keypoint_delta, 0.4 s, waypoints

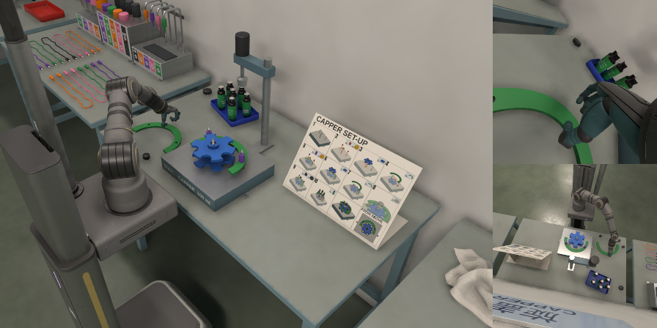R -321 1048 1557, 0 100 0, 69 0 72, 25, tips 13 13 90, 14 66 91, 5 36 63. Base. Camera 1082, 1 63 77, 100 -1 0

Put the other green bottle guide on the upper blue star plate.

R503535501496501497502501504t500500500i500500500m500500500 B500500500
